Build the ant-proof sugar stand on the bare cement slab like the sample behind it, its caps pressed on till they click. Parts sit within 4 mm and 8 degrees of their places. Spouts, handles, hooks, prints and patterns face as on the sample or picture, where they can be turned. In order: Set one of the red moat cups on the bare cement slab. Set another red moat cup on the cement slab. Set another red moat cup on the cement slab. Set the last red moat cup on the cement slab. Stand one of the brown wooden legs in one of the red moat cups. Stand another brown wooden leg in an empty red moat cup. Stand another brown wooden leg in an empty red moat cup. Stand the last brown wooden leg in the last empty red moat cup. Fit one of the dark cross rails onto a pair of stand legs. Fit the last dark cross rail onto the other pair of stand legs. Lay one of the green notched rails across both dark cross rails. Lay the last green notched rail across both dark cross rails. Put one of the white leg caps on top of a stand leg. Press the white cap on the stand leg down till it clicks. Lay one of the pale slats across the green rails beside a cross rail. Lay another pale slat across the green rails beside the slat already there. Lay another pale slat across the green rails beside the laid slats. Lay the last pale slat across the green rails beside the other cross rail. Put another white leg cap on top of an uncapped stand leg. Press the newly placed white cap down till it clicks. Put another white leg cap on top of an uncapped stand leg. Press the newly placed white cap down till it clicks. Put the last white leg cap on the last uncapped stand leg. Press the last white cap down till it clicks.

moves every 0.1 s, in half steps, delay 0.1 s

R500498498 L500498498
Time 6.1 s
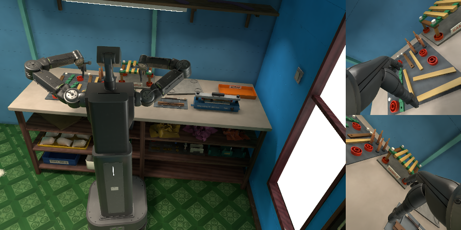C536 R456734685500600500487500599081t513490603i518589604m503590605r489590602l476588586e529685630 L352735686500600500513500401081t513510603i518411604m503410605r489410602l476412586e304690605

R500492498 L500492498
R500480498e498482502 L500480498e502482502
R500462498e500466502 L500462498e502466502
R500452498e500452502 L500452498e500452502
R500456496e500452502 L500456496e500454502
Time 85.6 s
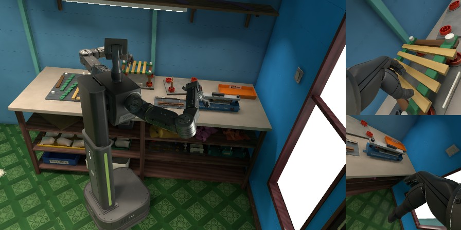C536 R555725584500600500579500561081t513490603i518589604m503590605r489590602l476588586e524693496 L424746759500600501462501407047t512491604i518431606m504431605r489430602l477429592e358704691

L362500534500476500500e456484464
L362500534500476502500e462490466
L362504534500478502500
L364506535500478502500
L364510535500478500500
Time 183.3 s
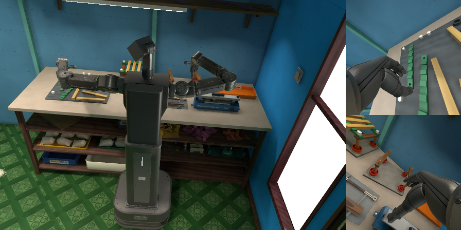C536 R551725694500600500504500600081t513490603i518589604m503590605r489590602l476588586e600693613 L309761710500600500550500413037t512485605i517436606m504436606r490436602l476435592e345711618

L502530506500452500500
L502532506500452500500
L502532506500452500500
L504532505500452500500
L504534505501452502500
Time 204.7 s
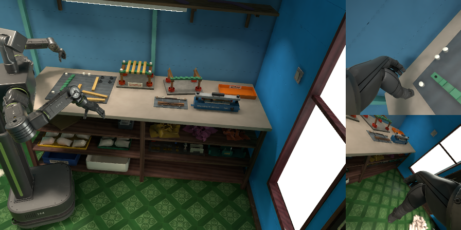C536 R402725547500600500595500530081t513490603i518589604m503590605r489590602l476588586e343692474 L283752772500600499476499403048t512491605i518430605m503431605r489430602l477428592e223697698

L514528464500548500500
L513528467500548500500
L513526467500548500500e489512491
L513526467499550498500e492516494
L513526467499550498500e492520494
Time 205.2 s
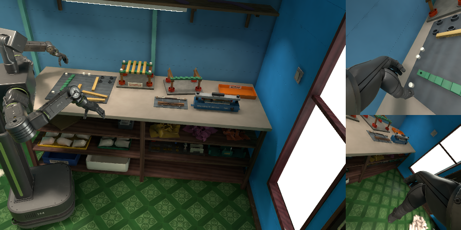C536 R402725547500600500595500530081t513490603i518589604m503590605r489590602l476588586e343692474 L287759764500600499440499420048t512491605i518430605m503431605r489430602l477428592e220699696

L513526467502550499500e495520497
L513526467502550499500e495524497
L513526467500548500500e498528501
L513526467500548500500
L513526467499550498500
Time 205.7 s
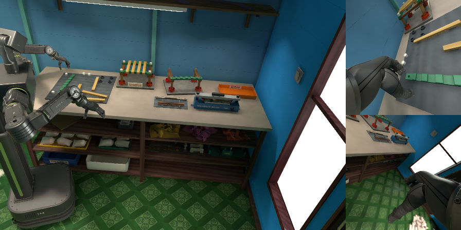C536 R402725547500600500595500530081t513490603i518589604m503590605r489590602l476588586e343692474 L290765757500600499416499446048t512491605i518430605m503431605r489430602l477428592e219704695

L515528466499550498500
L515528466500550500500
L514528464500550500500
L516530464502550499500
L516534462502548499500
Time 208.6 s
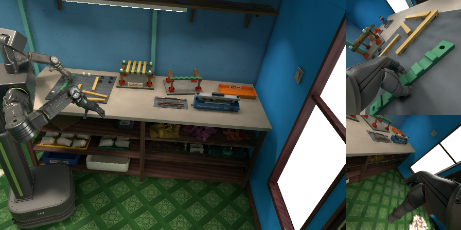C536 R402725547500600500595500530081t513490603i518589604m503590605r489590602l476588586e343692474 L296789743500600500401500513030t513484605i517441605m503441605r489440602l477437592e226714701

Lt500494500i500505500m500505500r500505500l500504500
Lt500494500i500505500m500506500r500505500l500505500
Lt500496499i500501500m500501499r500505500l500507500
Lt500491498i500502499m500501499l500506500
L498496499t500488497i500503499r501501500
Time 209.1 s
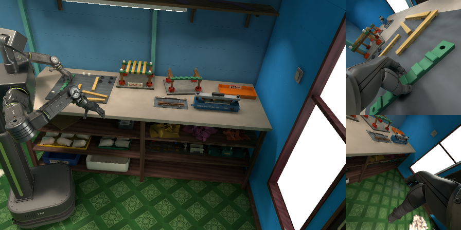C536 R402725547500600500595500530081t513490603i518589604m503590605r489590602l476588586e343692474 L296789743500600500401500513024t513481605i518445606m503445606r489447602l477445592e227714701

L498480499m500502499r501502499
L498460499i500506499m500504499l500502500
L499434498
L499414498r500502499
L499390498l500501500e479482485
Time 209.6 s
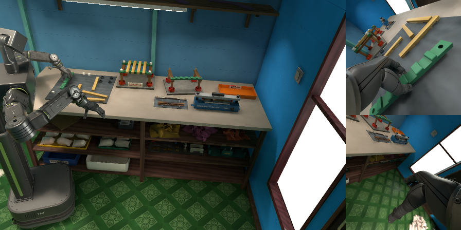C536 R402725547500600500595500530081t513490603i518589604m503590605r489590602l476588586e343692474 L296779743500600500401500513023t513480605i518444606m503445606r490446602l477449592e224712699

L498374499e481482487
L498368499e484482488
L498370499e492484494
L499384498
L499402498
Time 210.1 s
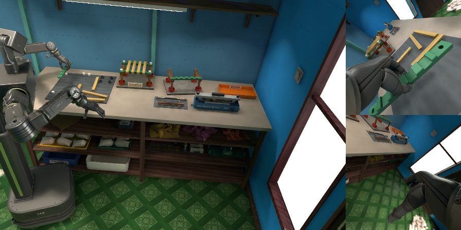C536 R402725547500600500595500530081t513490603i518589604m503590605r489590602l476588586e343692474 L296753743500600500401500513023t513480605i518444606m503445606r489446602l477449592e221709697

L499438498e501482502
L499468498
hold
Lr500501500
hold
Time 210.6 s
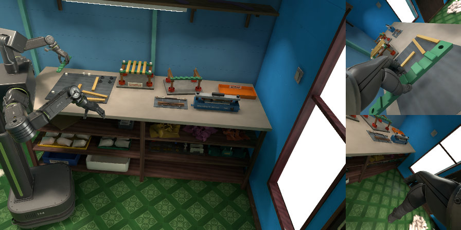C536 R402725547500600500595500530081t513490603i518589604m503590605r489590602l476588586e343692474 L296745743500600500401500513023t513480605i518444606m503445606r489446602l477449592e221706697

hold
B501500500
B505499499
B510497499
B515495498
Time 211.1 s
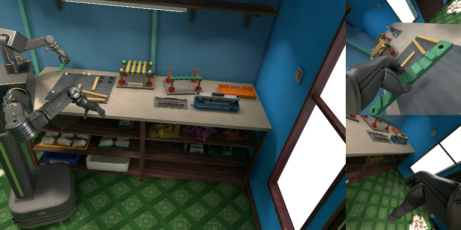C536 R402725547500600500595500530081t513490603i518589604m503590605r489590602l476588586e344692474 L297745743500600500401500513023t513480605i518444606m503445606r489446602l477449592e222706697

B520493497
B526491496
L501498497 B531490496
B535489496
B539488495
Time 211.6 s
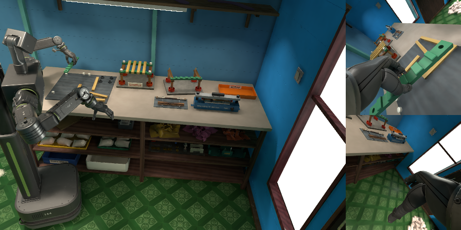C536 R416725545500600500596500529081t513490603i518589604m503590605r489590602l476588586e355692473 L314745742500600500401500514023t513480605i518444606m503445606r489446602l477449592e236706698

B543486494
B547484494
B551483494
B555482493
B558481492
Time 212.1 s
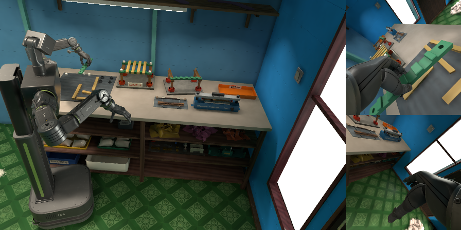C536 R445725541500600500596500526081t513490603i518589604m503590605r489590602l476588586e384692470 L347745741500600500401500517023t513480605i518444606m503445606r489446602l477449592e271706698

B560481492
B563480492
B565479491
B567478491
B568478491
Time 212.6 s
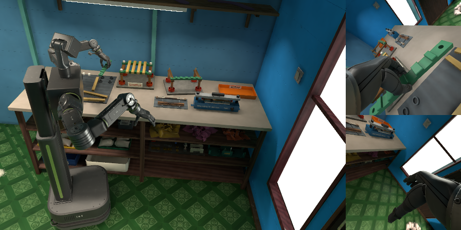C536 R476725535500600500597500524081t513490603i518589604m503590605r489590602l476588586e409692467 L384746738500600500402500520023t513480605i518444606m503445606r489446602l477449592e302706698

B569477491
B569477491
B569477491
B569477491
Lt498489498 B569478491
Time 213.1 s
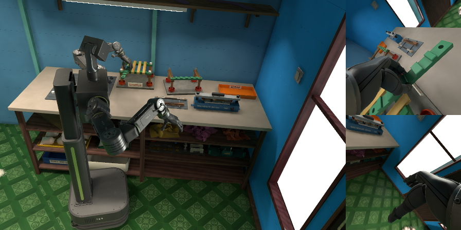C536 R514725528500600500598500520081t513490603i518589604m503590605r489590602l476588586e445692462 L429745733500600500403500523023t513480605i518444606m503445606r489446602l477449592e345706696

B567478491
B566478491
B564479491
B562480492
B559481492
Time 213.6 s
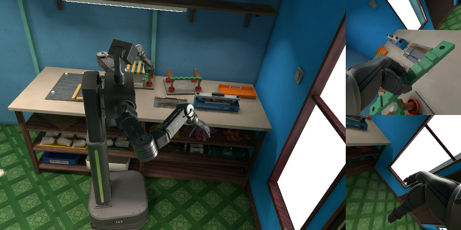C536 R550725519500600500599500517081t513490603i518589604m503590605r489590602l476588586e478692455 L472745727500600500404500526023t512480605i518445606m503445606r489446602l477449592e387706693

B557482493
B553483493
Lt500489497r500502499 B550484494
B546485494
B542486494
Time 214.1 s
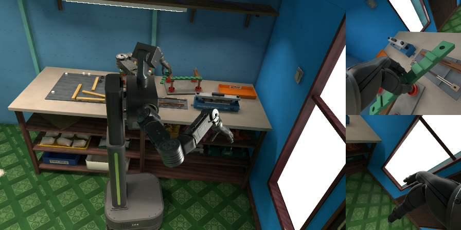C536 R579725511500600500599500514081t513490603i518589604m503590605r489590602l476588586e506692449 L506745722500600500404500529023t512480605i518445606m503445606r489446602l477449592e422706689

B537487495
B533489496
B528491496
B523493497
B518494498
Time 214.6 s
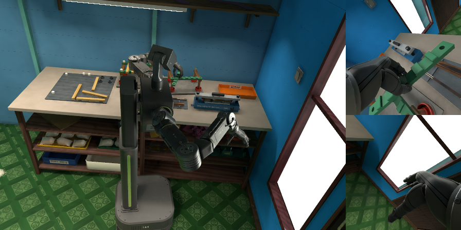C536 R597725505500600500599500513081t513490603i518589604m503590605r489590602l476588586e524692445 L528745717500600500405500530023t512480605i518445606m503445606r489446602l477449592e444706686

B513496498
Lt501489498i499506498r500501500 B508498499
hold
hold
hold
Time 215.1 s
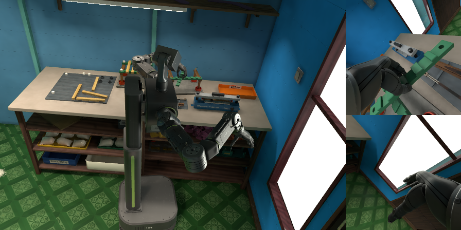C536 R602725504500600500599500512081t513490603i518589604m503590605r489590602l476588586e530692443 L534745716500600500405500531023t513480605i517445605m503445606r489446602l477449592e451706685

hold
hold
L503498519500484500500
L505498540500470500500
L506498555500458500500
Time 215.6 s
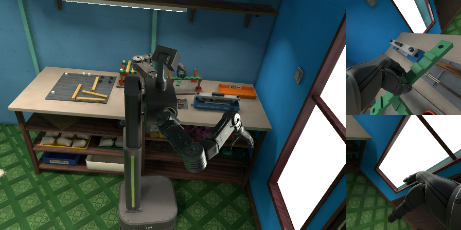C536 R602725504500600500599500512081t513490603i518589604m503590605r489590602l476588586e530692443 L534745718500600500404500527023t513480605i517445605m503445606r489446602l477449592e451706685

L505500558500454500500
L506498555502452499500
L507498553502452499500
L506498551502452499500
L505498549502452499500
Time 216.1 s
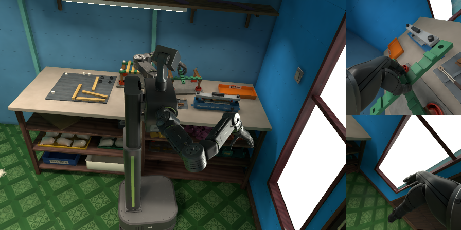C536 R602725504500600500599500512081t513490603i518589604m503590605r489590602l476588586e530692443 L536746731500600499401500490023t513480605i517445605m503445606r489446602l477449592e454704686

L505498549502452499500
L507498548502452499500
L506498546502452499500
L506498546502454499500
L505498545502454499500
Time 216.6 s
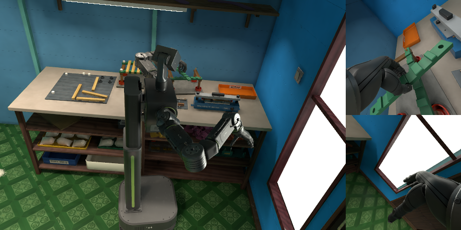C536 R602725504500600500599500512081t513490603i518589604m503590605r489590602l476588586e530692443 L537746741500600500409500459023t513480605i517445605m503445606r489446602l477449592e456701688

L505498545502454499500
L505498545500452500500
L505498545500452500500e530502514
L505498545502452499500
L505498545503452501500
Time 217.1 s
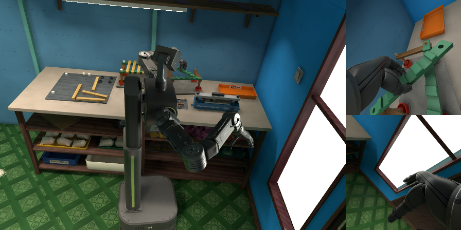C536 R602725504500600500599500512081t513490603i518589604m503590605r489590602l476588586e530692443 L539746752500600499430499428023t513480605i517445605m503445606r489446602l477449592e462700690

L503498546503452501500
L506498546502454499500
L506498546500454500500
L506498546500454500500
L505498549501452502500
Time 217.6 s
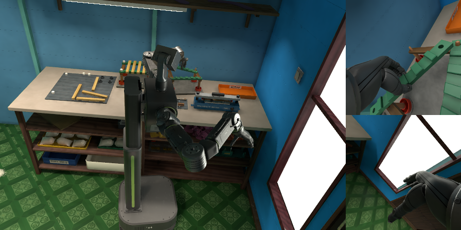C536 R602725504500600500599500512081t513490603i518589604m503590605r489590602l476588586e530692443 L540746761500600499456500410023t513480605i517445605m503445606r489446602l477449592e469700693

L505500549503452501500
L507500553503452501500
L507502553502454499500
L507506553500456500500t499490498r500502499
L507510548500460500500
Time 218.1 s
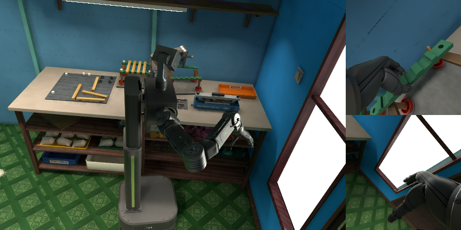C536 R602725504500600500599500512081t513490603i518589604m503590605r489590602l476588586e530692443 L542747772500600500489500401023t513480605i517445605m503445606r489446602l477449592e483703696

L505516536501468502500
L501518524501478502500
L499514512
hold
hold
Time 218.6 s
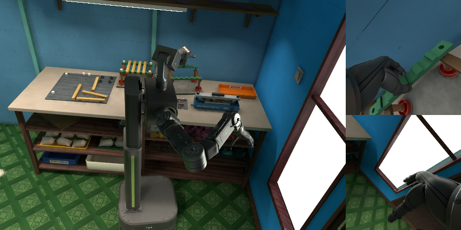C536 R602725504500600500599500512081t513490603i518589604m503590605r489590602l476588586e530692443 L543751779500600499508499400023t513480605i517445605m503445606r489446602l477449592e497707696

hold
hold
L500498500
L501498502499500498500
hold
L500500500
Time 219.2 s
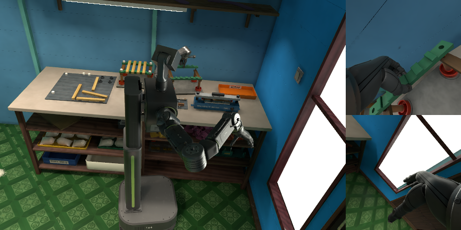C536 R602725504500600500599500512081t513490603i518589604m503590605r489590602l476588586e530692443 L543751780500600499508499400023t513480605i517445605m503445606r489446602l477449592e498707696

L497506499
L496512497
L496516497
L498518496
L499514498
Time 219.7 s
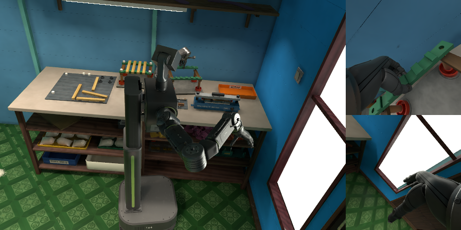C536 R602725504500600500599500512081t513490603i518589604m503590605r489590602l476588586e530692443 L543754780500600499508499400023t513480605i517445605m503445606r489446602l477449592e498707696

hold
hold
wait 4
L498496496
hold
hold
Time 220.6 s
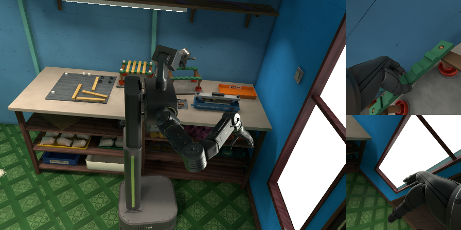C536 R602725504500600500599500512081t513490603i518589604m503590605r489590602l476588586e530692443 L543755780500600499508499400023t513480605i517445605m503445606r489446602l477449592e499708696

hold
L498504496
L498510496
L498514496
L497512499i501505499r501500500
L497508499
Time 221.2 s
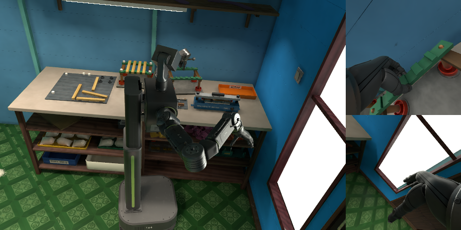C536 R602725504500600500599500512081t513490603i518589604m503590605r489590602l476588586e530692443 L543757780500600499508499400023t513480605i517445605m503445606r489446602l477449592e499708696

hold
L498498496
hold
hold
hold
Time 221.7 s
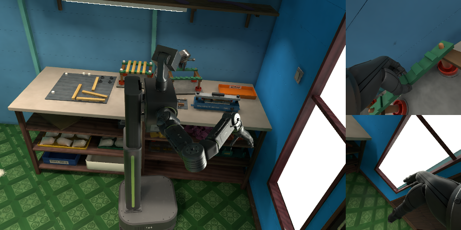C536 R602725504500600500599500512081t513490603i518589604m503590605r489590602l476588586e530692443 L543758780500600499508499400023t513480605i518445605m503445606r490446602l477449592e499708696

L499498498t500495499i500503499m500502499
Lt501500500i500501500m500501500
Lt500501500i500499500m500499500r500499500l500499500
L498496496t500501500i500498500m500498500r500498500l500498500
L498490496t499502500i500497500m500497500r500497500l500497500
L496484497t499503500i500497500m500497500r500496500l500496500
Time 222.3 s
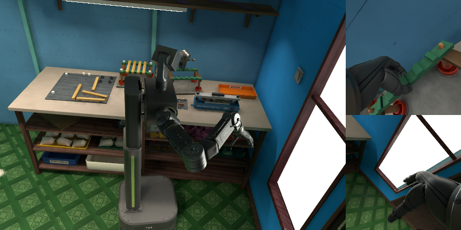C536 R602725504500600500599500512081t513490603i518589604m503590605r489590602l476588586e530692443 L543758780500600499508499400026t513482605i518443606m503444606r490445602l477449592e499709696

L496474497t500507500i500492500m500491500r500491500l500491500
L498464496i500492500m500491500r500490500l499486500
L497456490l500489500
L494452485t500501500l500492500
L492454475
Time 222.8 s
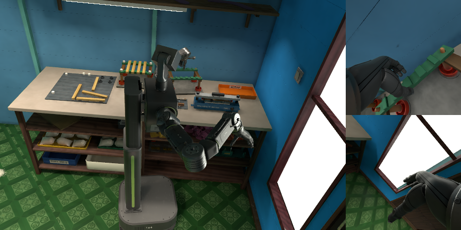C536 R602725504500600500599500512081t513490603i518589604m503590605r489590602l476588586e530692443 L543752779500600499508499400042t513489605i518434606m503434606r490434602l477434592e496707696

L489462470
L490476476
L494488485
hold
hold
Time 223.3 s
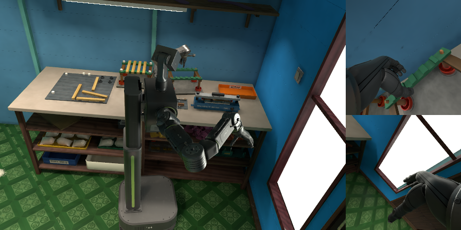C536 R602725504500600500599500512081t513490603i518589604m503590605r489590602l476588586e530692443 L541746775500600499508499400042t513488605i518434606m503433606r490433602l477432592e491705696

hold
hold
B500500502
B499501507
B497503515
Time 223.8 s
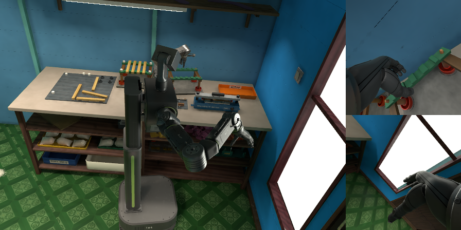C536 R602725505500600500599500513081t513490603i518589604m503590605r489590602l476588586e530692443 L540746775500600499508499400042t513488605i518434606m503433606r490433602l477432592e490705696

B495505524
B494506532
B493507540
L497498499 B492509547
B490510554
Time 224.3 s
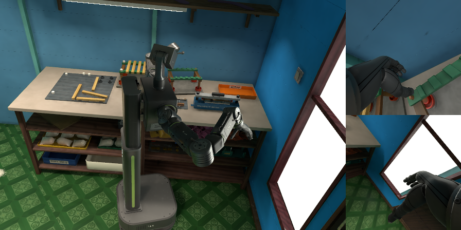C536 R605725525500600500597500526081t513490603i518589604m503590605r489590602l476588586e542692454 L508746784500600499521499402042t513488605i518434606m503433606r490433602l477432592e468705699

B489510560
B488511565
B487513570
B486513574
B486513577
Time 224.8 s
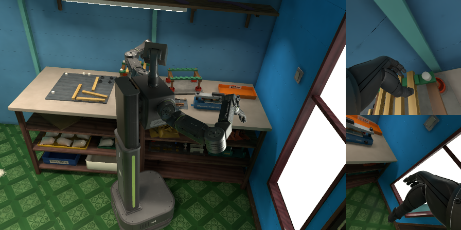C536 R604725558500600500589500547081t513490603i518589604m503590605r489590602l476588586e557692472 L452746789501600499542499409042t513488605i518434606m503433606r490433602l477432592e436705698

B485514580
B485515582
B484515583
B484514583
B485514582
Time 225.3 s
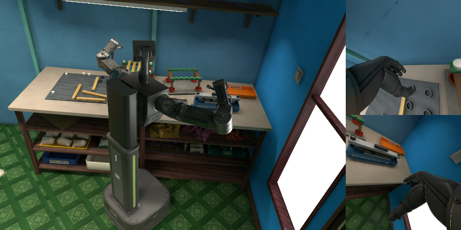C536 R591725601500600500570500571081t513490603i518589604m503590605r489590602l476588586e571692505 L375746776501600499568499426042t513488605i518434606m503433606r490433602l477432592e389705685

B485514580
B485514578
B486513575
B487512571
B488512566
